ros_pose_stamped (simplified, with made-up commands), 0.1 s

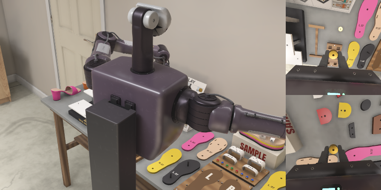R 419 -590 107, 0 0 -100, -95 31 0, 27. L 539 249 236, 0 0 -100, -11 -99 0, 25. Base. Camera -733 -595 1106, 70 53 -48, 60 -80 1
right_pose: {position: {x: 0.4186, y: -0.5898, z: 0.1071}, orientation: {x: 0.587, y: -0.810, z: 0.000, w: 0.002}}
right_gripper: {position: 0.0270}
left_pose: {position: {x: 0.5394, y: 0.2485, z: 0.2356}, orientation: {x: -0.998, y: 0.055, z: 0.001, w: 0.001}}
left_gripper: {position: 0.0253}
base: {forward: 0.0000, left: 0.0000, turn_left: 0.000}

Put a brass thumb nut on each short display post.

right_pose: {position: {x: 0.4176, y: -0.5889, z: 0.1077}, orientation: {x: 0.587, y: -0.810, z: 0.000, w: 0.001}}
right_gripper: {position: 0.0000}
left_pose: {position: {x: 0.5395, y: 0.2486, z: 0.2358}, orientation: {x: -0.998, y: 0.055, z: 0.000, w: 0.000}}
left_gripper: {position: 0.0000}
